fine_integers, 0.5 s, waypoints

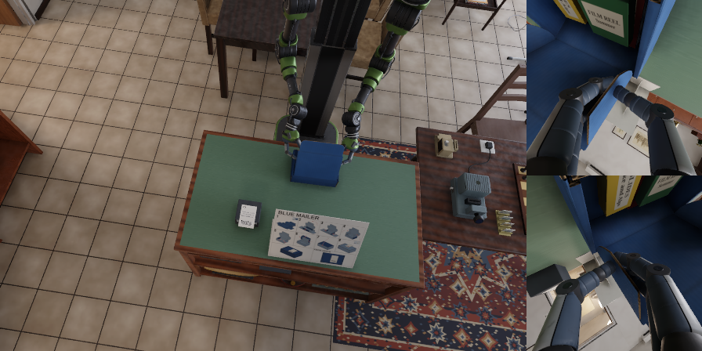R 503 -114 125, 79 40 -46, -21 89 41, 0, tips 0 -6 143, 12 6 146, -12 10 147. L 502 108 126, 79 -39 -47, 19 89 -42, 0, tips 0 6 143, 12 -6 146, -12 -9 147. Base. Camera 1424 -253 1797, -43 -1 -90, -13 99 5
50276,-11437,12545,123,21063,5859,0,0,-572,14294,1152,624,14637,-1151,979,14700,50233,10804,12614,-323,21066,-5797,0,0,628,14250,1152,-557,14644,-1152,-895,14708,0,0,0

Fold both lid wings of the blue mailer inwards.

49637,-11456,11493,-1109,19712,5304,0,0,1205,13400,1152,-1082,13734,-1151,-1535,13229,49530,10858,11448,931,19729,-5274,8,0,-969,13454,1151,1165,13735,-1151,1622,13237,-6,-2,2
